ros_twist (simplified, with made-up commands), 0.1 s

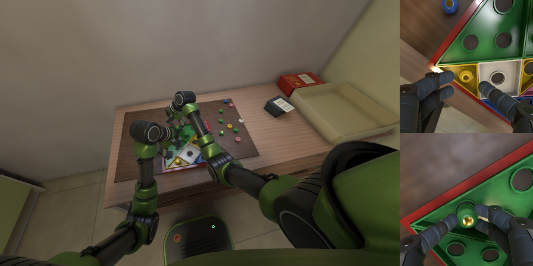R 657 -22 57, 0 0 -100, -48 -88 0, 20, tips 0 -19 145, 12 18 147, -12 18 146. L 459 21 121, 0 0 -100, 52 -85 0, 32, tips 0 25 145, 12 -25 146, -12 -24 147. Base. Camera 106 -19 714, 58 -15 -80, -25 -97 0

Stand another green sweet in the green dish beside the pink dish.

right_twist: {linear: {x: 0.002, y: -0.001, z: -0.009}, angular: {x: 0.00, y: 0.00, z: 0.00}}
right_gripper: {position: 0.005}
right_thumb: {thumb_x: 0.000, thumb_y: 0.000, thumb_z: 0.000}
right_index: {index_x: 0.000, index_y: 0.000, index_z: 0.000}
right_middle: {middle_x: 0.000, middle_y: 0.000, middle_z: 0.000}
left_twist: {linear: {x: 0.000, y: 0.000, z: 0.000}, angular: {x: 0.00, y: 0.00, z: 0.00}}
left_gripper: {position: 0.032}
left_thumb: {thumb_x: 0.000, thumb_y: 0.000, thumb_z: 0.000}
left_index: {index_x: 0.000, index_y: 0.000, index_z: 0.000}
left_middle: {middle_x: 0.000, middle_y: 0.000, middle_z: 0.000}
cmd_vel: {linear: {x: 0.000, y: 0.000}, angular: {z: 0.00}}
